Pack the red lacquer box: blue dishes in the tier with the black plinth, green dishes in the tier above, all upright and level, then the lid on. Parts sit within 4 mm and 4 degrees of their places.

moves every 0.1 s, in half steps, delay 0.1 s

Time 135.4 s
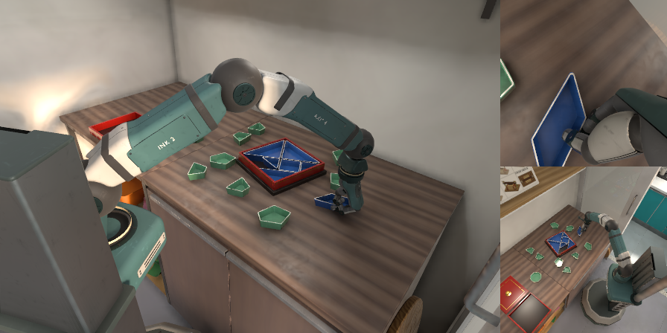C534 R562656428452580537563560451000t533550620i520550622m505540564e493553394

Ri500493497
hold
Rt494509496i500494498
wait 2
R500478500
R500452500
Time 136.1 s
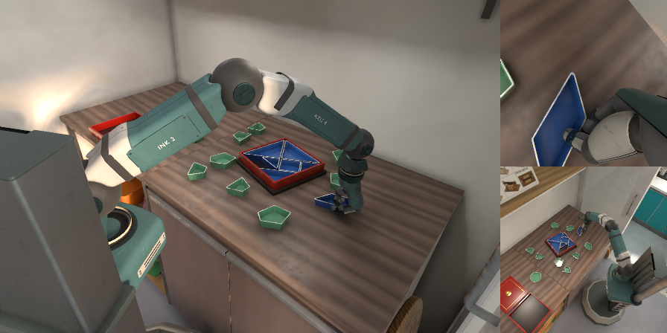C534 R561656428452580537563560451000t533550620i520551623m505540564e493553394

R496418505501494498500
R489402514500482500500
R469420537500450500500
R452456561500420500500
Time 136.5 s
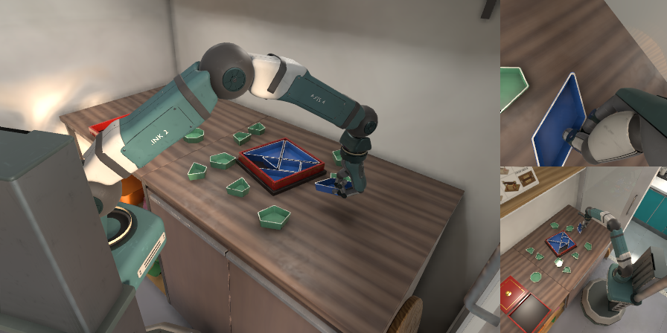C534 R560641429451580535566560454000t533550620i520551623m505540564e488546394

R442484574500402500500
R439496577500398500500
R440498580500396497500
R440500583500394497500
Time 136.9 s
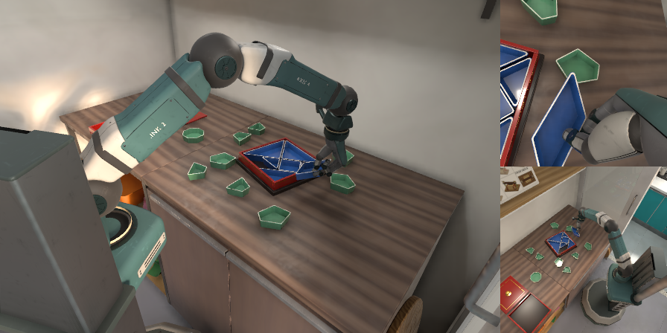C534 R547636443441580492580560511000t533550620i520551623m505540564e483544401

R437500583498394499500
R436500584498394499500
R433500587498394499500
R430500588500392497500
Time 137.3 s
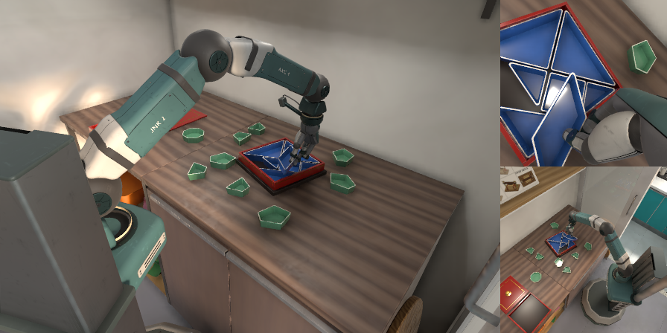C534 R535636459464581454550559564000t533550620i520551623m505540564e478544411

R429500586500392497500
R429498586500394497500
R435504576498406499500
R445514561498422499500
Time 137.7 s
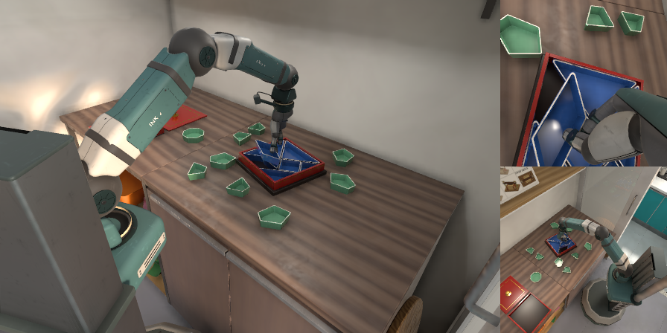C534 R522636477508581442493558581000t533550620i520551623m505540564e470545421

R468524536500454500500
R489530514500484500500
R500522500
R501508498
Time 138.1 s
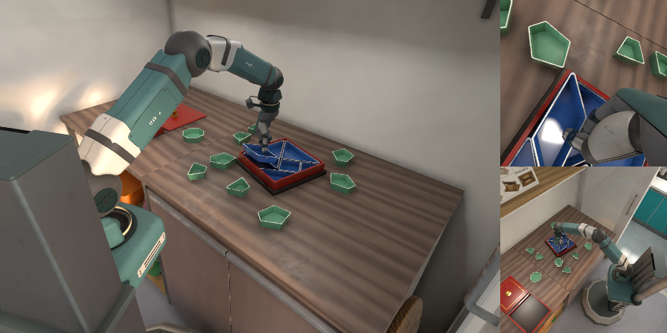C534 R517640483524581446471559575000t533550620i520551623m505540564e466548426

hold
hold
R500514497501504498500
R500528497504508498500t496506498i500496499
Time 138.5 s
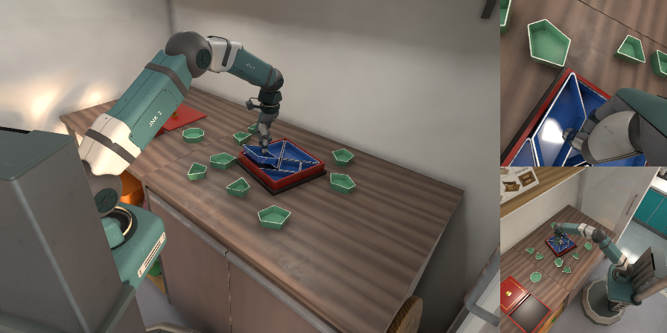C534 R517641483524581446471559576000t533550620i520551623m505540564e466548426

R500534497
R500530500
R500518500i500496498
hold
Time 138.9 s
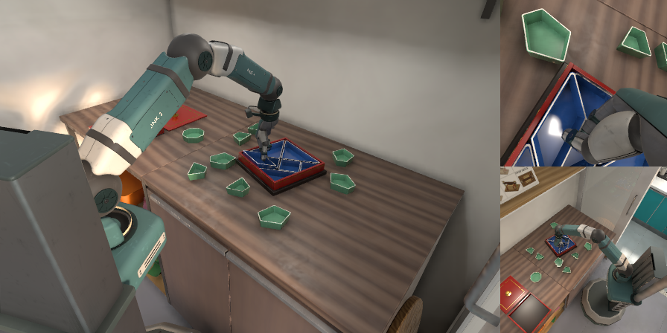C534 R517648483523581447474558577000t534549620i520549623m505540564e467549427

hold
Rt502495502i500500501
hold
Rt502495502
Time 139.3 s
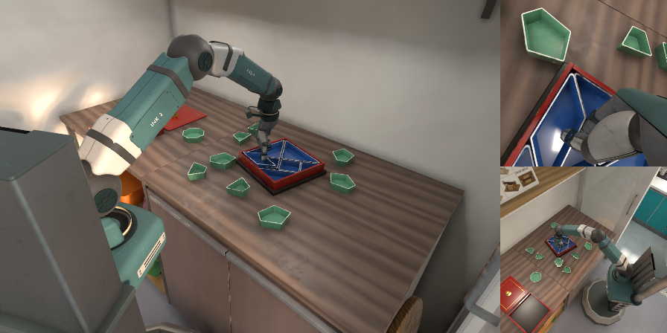C534 R517648483523581447474558577000t536547621i520548622m505540564e467550427

Rt502495501i500501500
Ri500501500
Rt503498500
Rt503501499
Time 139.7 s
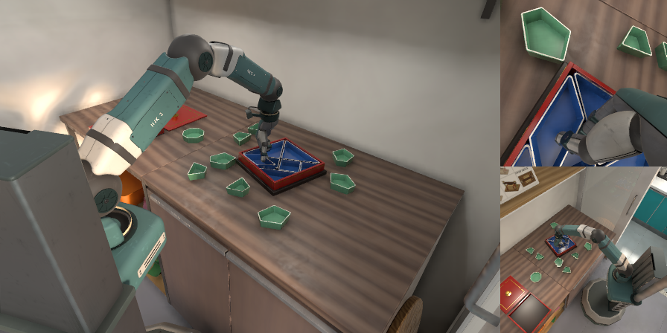C534 R517648483523581447474558577000t538542622i520548622m505540564e467550427

hold
Rt503502499
hold
Rt503501499
Rt503500499
Rt504500499
R502502501
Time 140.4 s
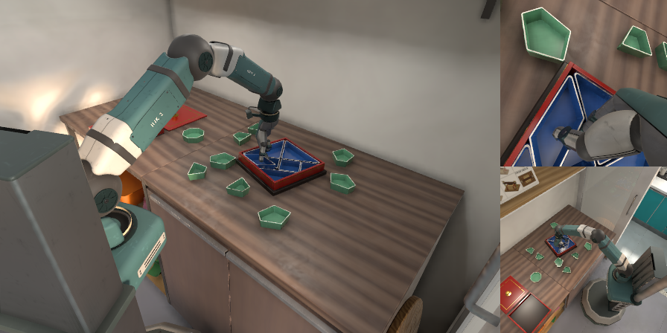C534 R517648483523581447474558577000t545544620i520548622m505540564e467550427

R504498501500502500500
R504484501
R502468501500500500500
R500462500t497500501
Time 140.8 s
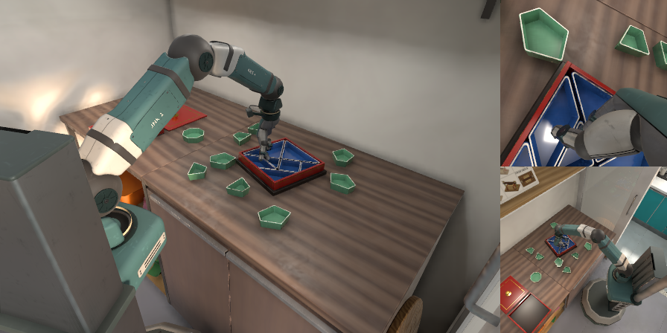C534 R518646483523581446475558577000t547544620i520548622m505540564e467550427

R500468500t496500501
R500482500t495500501
hold
hold
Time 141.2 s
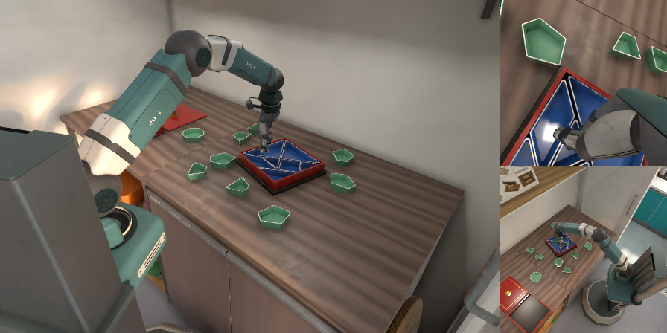C534 R518641483523581446475558577000t543544621i520548622m505540564e466547425

hold
R479500506500508500500
R453500516500516500500
R422498529500526503500
R397498537500532503500
